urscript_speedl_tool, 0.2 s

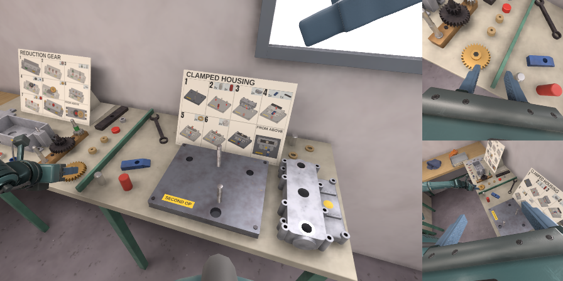R 118 37 230, -68 55 49, 55 -6 83, 110. L -454 491 419, 0 71 70, 100 0 -1, 49. Base. Head 2 41. Camera 1434, 0 66 75, 100 0 0

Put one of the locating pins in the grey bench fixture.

speedl(in_tool([0.000, 0.000, 0.000, 0.00, 0.00, 0.00]), a=5) # right
rq_move(0) # right
speedl(in_tool([0.000, 0.000, 0.000, 0.00, 0.00, 0.00]), a=5) # left
rq_move(142) # left
set_base([0.057, -0.150, 0.12])
set_head([0.00, 0.00])
